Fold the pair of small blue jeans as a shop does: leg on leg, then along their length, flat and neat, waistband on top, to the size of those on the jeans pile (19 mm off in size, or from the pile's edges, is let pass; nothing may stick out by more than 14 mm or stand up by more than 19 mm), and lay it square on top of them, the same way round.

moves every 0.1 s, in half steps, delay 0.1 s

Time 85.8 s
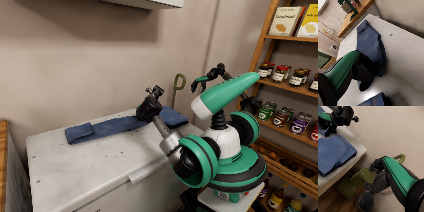C525 R577591518494600504418493557046t514516624i521577626m504578626r488578622l473580609e665598497 L481634485495600496578507562006t515464625i521442625m504444625r487448621l472447609e498582419

L500506500
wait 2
L500494500
L499486498501500497500
L497480497
L494474496503498497500
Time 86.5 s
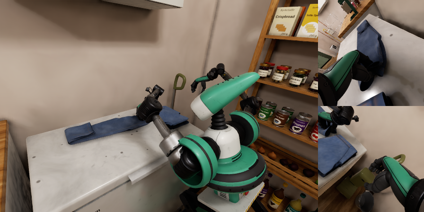C525 R577591518494600503418493557046t514516624i521577626m504578626r488578622l473580609e665598497 L481633485496600496578506562005t515463624i522442625m504444626r487448621l472447609e498581418

L494470496
L493468494503500497500
L493466492503500497500
L490464491503500497500e499478485
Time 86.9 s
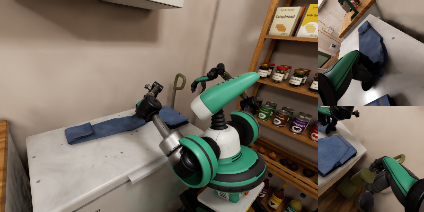C525 R577591518494600504418493557046t514516624i521577626m504578626r488578622l473580609e665598497 L480627484498600498578503562005t515463624i522442625m504444626r487448621l472447609e497578416

L488460490503500497500e500476483
L486458486502500495500e499474481
L481454484504500494500e494476479
L475450479504500494500e493474477
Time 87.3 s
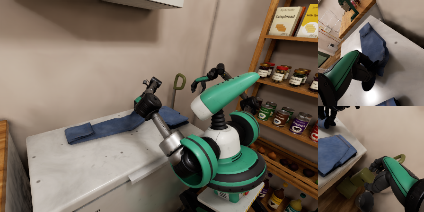C525 R577591518494600503418493557046t514516624i521577626m504578626r488578622l473580609e665598496 L478618482501600500578499562005t515463624i522442625m504444626r487448621l472447609e496573412

L472452476504500494500e491478471
L469452473506498493500e489478470
L469456473506500493500e486482469
L465460470504500494500e486484469
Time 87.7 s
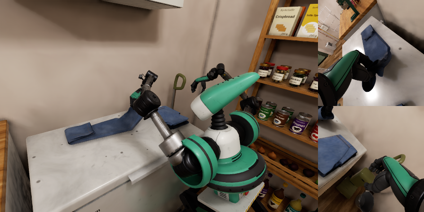C525 R577591518494600503418494557046t514516624i521577626m504578626r488578622l473580609e665598497 L472608477505600504578493562005t515463624i522442625m504444626r487448621l472447609e494568406

L465468468504500494500
L462470467504500494500
L459472464504500494500
L456472463504500494500
